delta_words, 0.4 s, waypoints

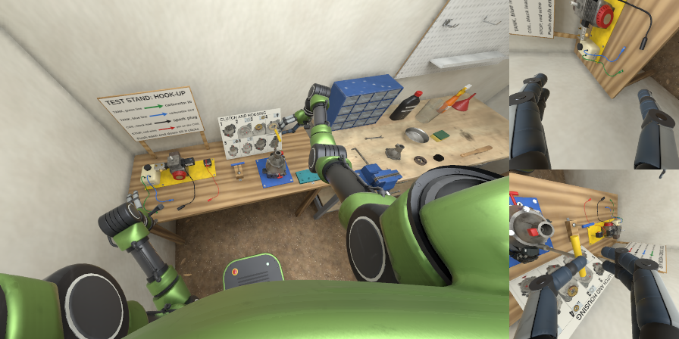R 146 645 640, -79 59 -18, -57 -81 -13, 21, tips 0 -19 145, 12 19 147, -12 19 147. L -457 685 233, -46 65 61, 39 76 -51, 126, tips 0 75 145, 12 -74 147, -12 -74 147. Base. Head -12 58. Camera 1833, 0 85 53, 100 0 0

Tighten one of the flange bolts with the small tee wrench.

R left 1 down 13 tipaway 1 open 1t500500500i500500500m500500500 L near 1 tipaway 0 B500500500
